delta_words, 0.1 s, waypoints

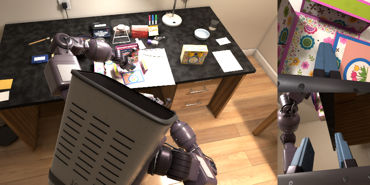R 100 1090 763, -74 0 67, 0 100 0, 40. L 3 1067 1017, 58 78 26, 41 -1 -91, 0. Camera 1843, 3 80 60, 100 -4 0

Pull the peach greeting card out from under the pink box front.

R up 1 ccw 1 L right 9 up 7 near 26 tipaway 0
